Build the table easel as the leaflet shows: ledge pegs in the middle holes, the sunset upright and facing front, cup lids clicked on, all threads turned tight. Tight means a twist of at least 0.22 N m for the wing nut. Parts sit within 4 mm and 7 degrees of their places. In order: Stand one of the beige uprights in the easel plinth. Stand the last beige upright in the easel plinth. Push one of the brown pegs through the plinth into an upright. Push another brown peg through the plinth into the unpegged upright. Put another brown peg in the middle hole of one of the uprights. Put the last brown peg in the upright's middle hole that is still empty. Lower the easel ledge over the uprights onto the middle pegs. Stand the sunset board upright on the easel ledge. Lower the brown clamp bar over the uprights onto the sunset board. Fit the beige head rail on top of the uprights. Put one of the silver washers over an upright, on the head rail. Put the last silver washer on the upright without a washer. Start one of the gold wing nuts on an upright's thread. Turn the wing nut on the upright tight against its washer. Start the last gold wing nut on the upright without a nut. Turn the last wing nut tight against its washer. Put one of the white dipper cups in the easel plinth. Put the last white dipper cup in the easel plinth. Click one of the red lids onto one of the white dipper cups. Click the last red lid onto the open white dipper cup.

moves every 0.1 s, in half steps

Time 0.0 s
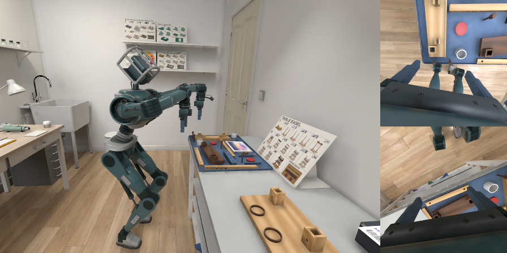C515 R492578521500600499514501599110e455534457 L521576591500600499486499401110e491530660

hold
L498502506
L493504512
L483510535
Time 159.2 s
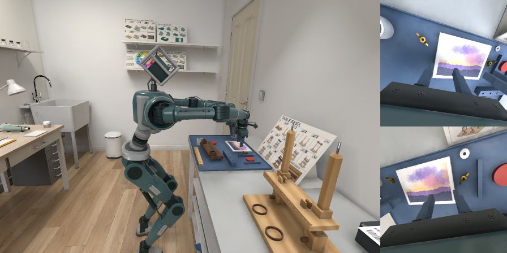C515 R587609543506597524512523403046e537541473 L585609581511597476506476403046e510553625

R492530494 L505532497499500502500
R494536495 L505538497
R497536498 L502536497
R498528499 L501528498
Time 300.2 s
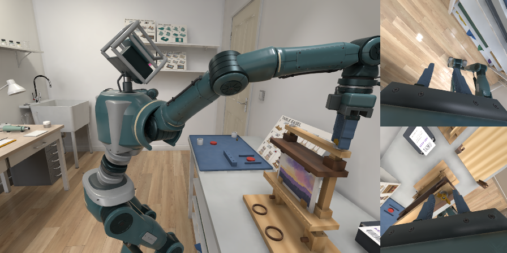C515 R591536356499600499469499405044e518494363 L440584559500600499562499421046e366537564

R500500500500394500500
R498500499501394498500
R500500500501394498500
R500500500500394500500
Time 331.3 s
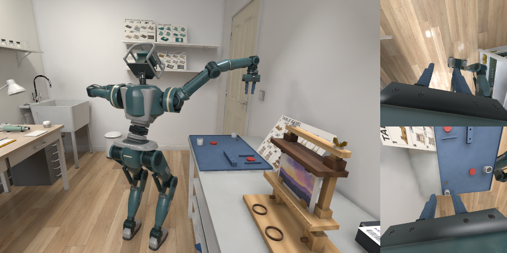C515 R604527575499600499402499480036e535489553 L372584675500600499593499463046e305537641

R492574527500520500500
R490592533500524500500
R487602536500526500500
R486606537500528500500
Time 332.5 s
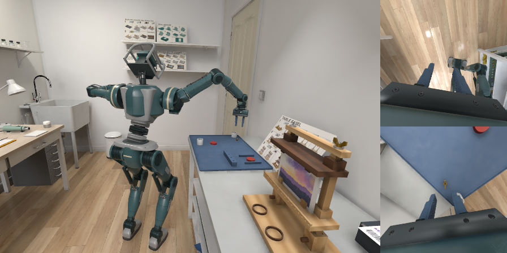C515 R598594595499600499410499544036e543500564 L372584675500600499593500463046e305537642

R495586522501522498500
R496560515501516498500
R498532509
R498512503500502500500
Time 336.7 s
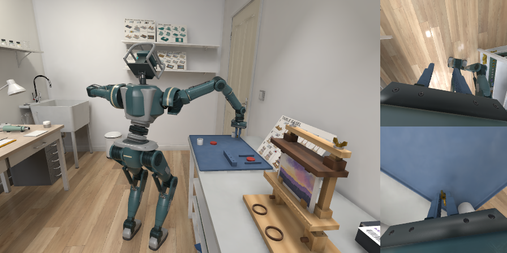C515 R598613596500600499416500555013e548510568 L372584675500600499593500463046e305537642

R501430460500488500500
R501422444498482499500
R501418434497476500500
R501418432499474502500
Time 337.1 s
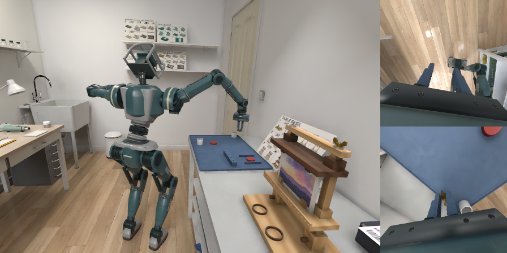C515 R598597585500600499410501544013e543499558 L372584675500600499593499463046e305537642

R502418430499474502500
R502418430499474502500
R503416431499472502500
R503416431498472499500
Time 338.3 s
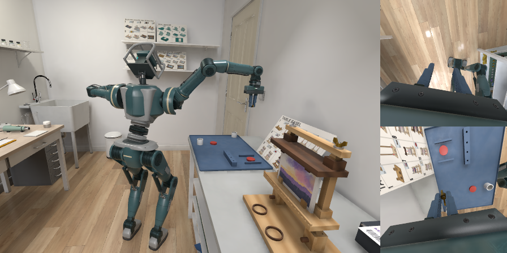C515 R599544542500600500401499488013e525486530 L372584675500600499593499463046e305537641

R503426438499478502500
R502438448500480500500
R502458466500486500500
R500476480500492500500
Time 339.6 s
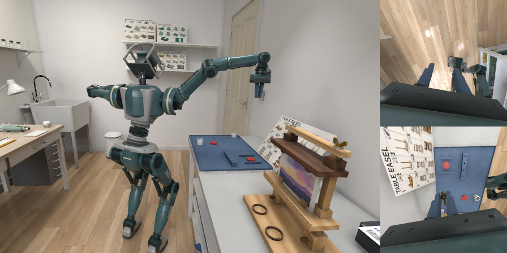C515 R599527518499600499404499472013e526488524 L375584670500600499592499461046e306537639

B456477477
B451475474
B451475475
B457478478
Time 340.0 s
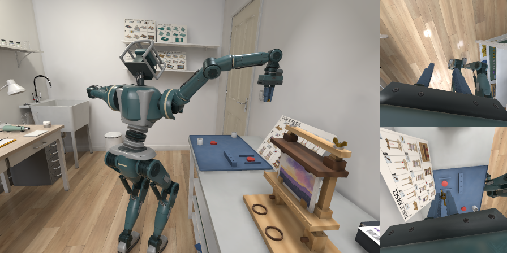C515 R597527485499600500402499479013e525488493 L384584651500600499589500455046e314537624

B467483483
B481490490
B492496495
R499498507497500500500 B492495494
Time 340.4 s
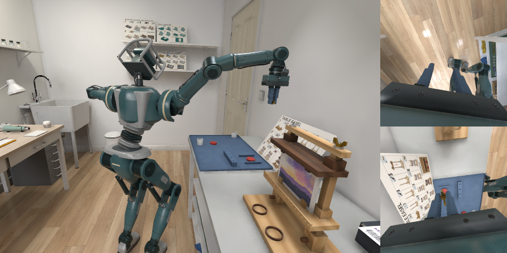C515 R595527467499600500402499482013e523488478 L388584641500600499588500452046e317537617

B482487489
R501502493 B470478482
B461473477
B456471474
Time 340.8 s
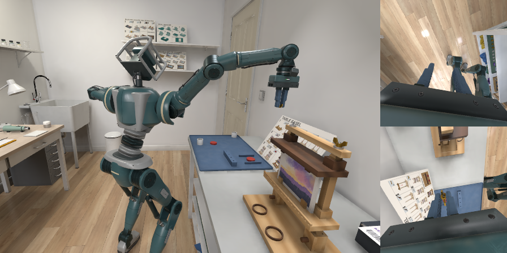C515 R594527445499600499401499487013e522488460 L395584629500600499585500448046e323537608

B457471475
B461473477
B469478481
B480486487
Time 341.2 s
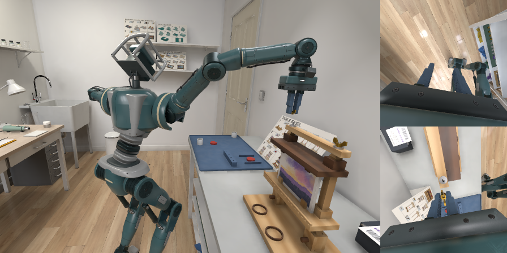C515 R589527410499600500400499495013e519488432 L405584608500600499581500442046e331537594

B491494495
hold
hold
hold
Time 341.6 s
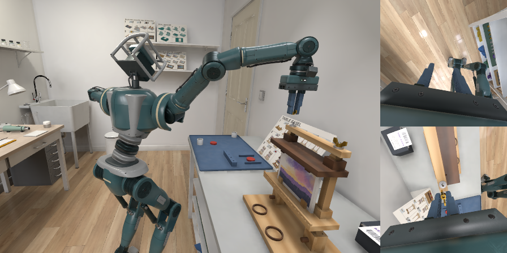C515 R588527409499600499400499495013e518488429 L405584608500600499581500441046e332537592

hold
hold
hold
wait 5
R500502497
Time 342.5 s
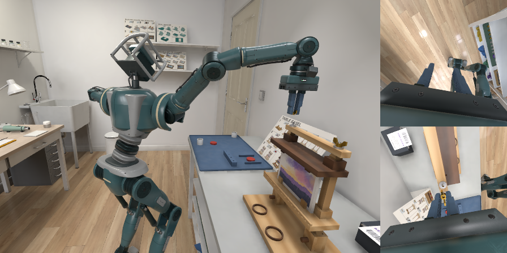C515 R589527409499600499400499495013e518488429 L405584608500600499581499441046e332537592

R499506494
R499512492
R500518487
R500520487
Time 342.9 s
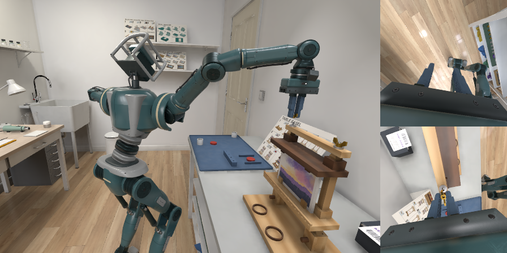C515 R588530407499600499400499495013e518489427 L405584608500600499581499441046e332537592

R499522489500502500500
R499520494
R500516497
R501508498
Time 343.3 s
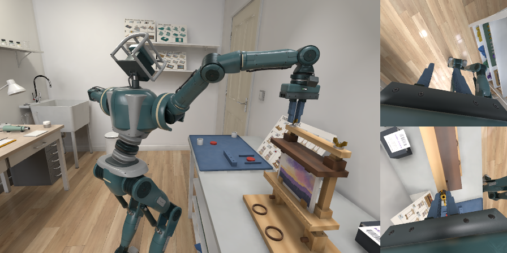C515 R588534405499600499400499496013e517490426 L405584608500600499581499441046e332537592

R500504500
hold
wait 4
R499500502
hold
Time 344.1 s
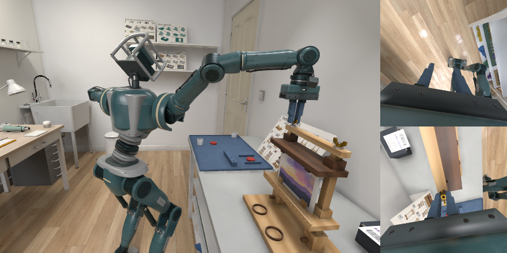C515 R588534406499600499400499496013e517490426 L405584608500600499581500441046e332537592

hold
hold
R502504501
R502506501
R500506500
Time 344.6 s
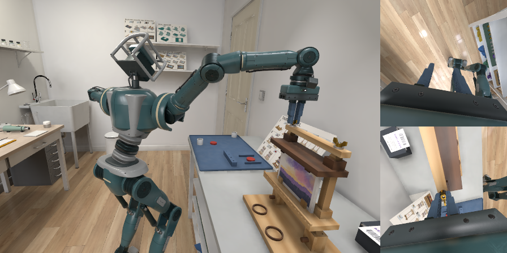C515 R588535406499600499400499496013e517490425 L405584608500600499581500441046e332537592

R500504500500508500500
R500506500500546500500
R500506500500586500500
R502506501500606500500
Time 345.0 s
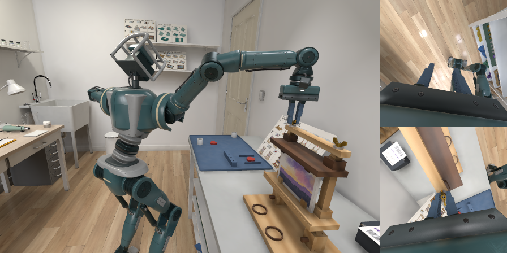C515 R588535406499600499404500528013e517488427 L405584608500600499581499441046e332537592

R503506500500610500500
R503506500500610500500
R500506500500610500500
R500506500500612500500
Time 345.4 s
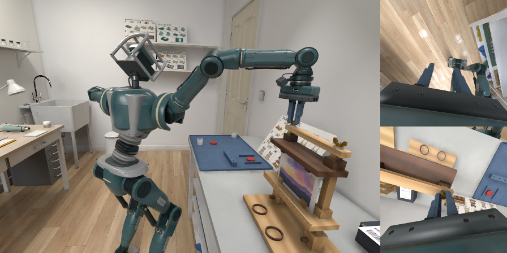C515 R588535406499600499446501584013e518485432 L405584608500600499581499441046e332537592

R500506500500604500500
R503506500500566500500
hold
hold
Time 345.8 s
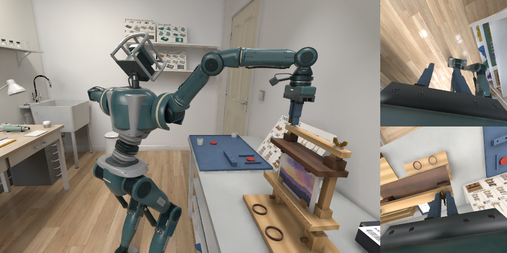C515 R588535406500600499503501600013e520484436 L405584608500600499581499441046e332537592

hold
R500506500499456502531
R500504500499412502500
R500504500502394501500
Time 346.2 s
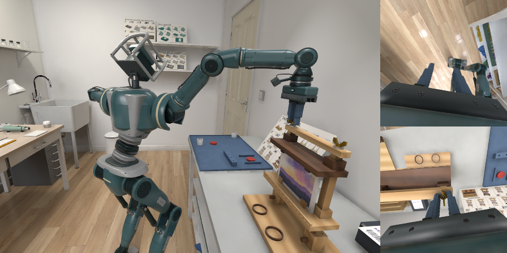C515 R588535406499600498481501598018e519485434 L405584608500600499581499441046e332537592

R500500500502394501500
R500500500500394500500
R500500500500394500500
R500498500500394500500
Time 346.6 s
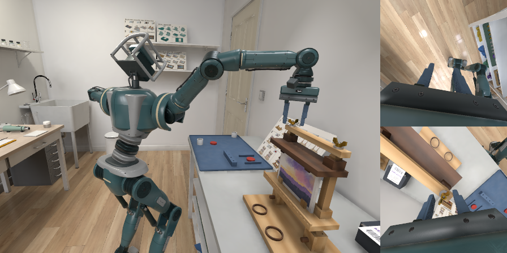C515 R588536406499600499411499546044e517488428 L405584608500600499581499441046e332537592

R500498500500394500500
R500500500500394500500
R500500500500394500500
R500500500500394500500
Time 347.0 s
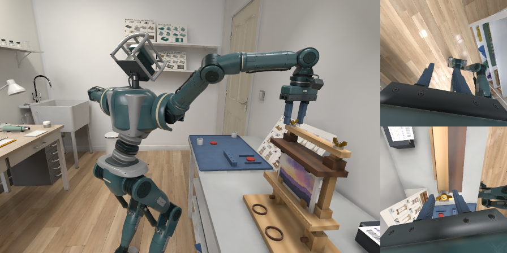C515 R588535406499600499402499478044e517491424 L405584608500600499581499441046e332537592

R500500500500394500500
R500500500500394500500
R498500499500394500500
R500500500500394500500
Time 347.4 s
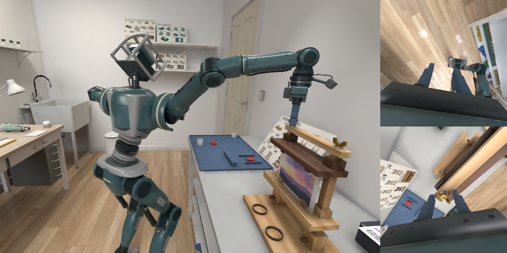C515 R588535406499600499456499410044e516494420 L405584608500600499581499441046e332537592

R500500500500394500500
R500500500500394500500
R500500500500394500500
R500500500500394500500
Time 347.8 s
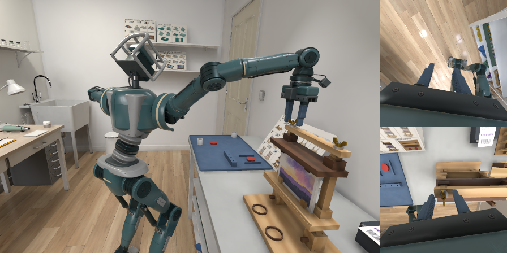C515 R588535406499600499534499406044e517497417 L405584608500600499581499441046e332537592

R500500500500394500500
R500500500500394500500
R500500500500392500500
R500500500500392500500
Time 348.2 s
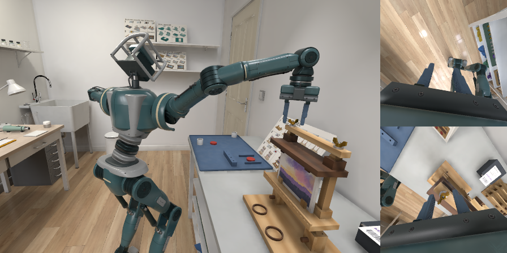C515 R588535406499600499591500459044e517501415 L405584608500600499581499441046e332537592

R500500500500394500500
R500500500499394502500e503504500
R500498500499394502500e500496503
R500498500500394500500
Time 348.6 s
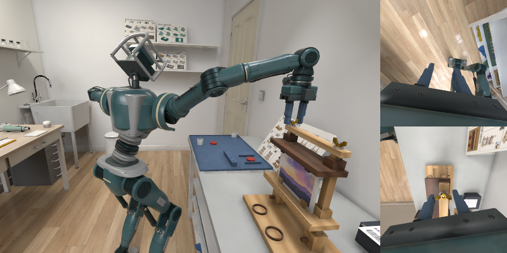C515 R588535406499600499593501537044e517502415 L405584608500600499581500441046e332537592

R500500500500394500500
R500500500500394500500
R500500500500400500500
R500500500500438500500
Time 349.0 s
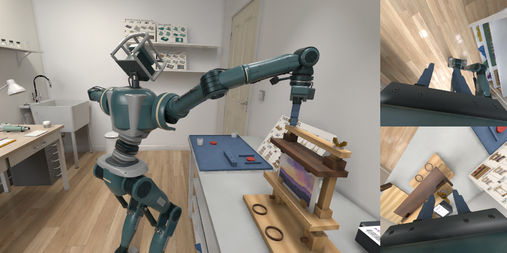C515 R588535406500600499540501592044e518504413 L405584608500600499581499441046e332537592

R500500500499478502500
hold
R500500500500500500460
R500500500500502500460
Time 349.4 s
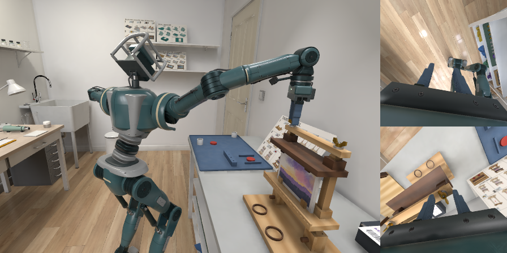C515 R588535406499600499531502595041e518504413 L405584608500600499581499441046e332537592

R498500499500502500460
hold
R500500500
hold
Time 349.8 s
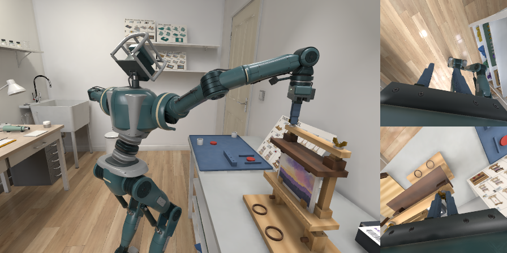C515 R588535406499600499531502595012e518504413 L405584608500600499581499441046e332537592

R500500500500506500500
R500500500500544500500
R500500500500586500500
R500500500500606500500
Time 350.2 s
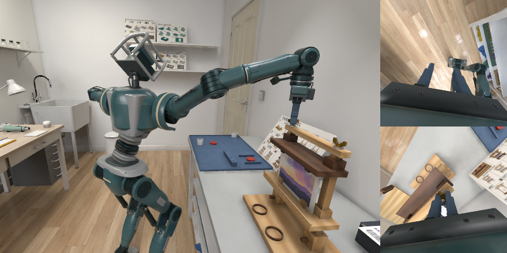C515 R588535406499600499560502580012e518503414 L405584608500600499581500441046e332537592

R500500500500610500500
R500500500500610500500
R500500500500610500500
R500500500500610500500
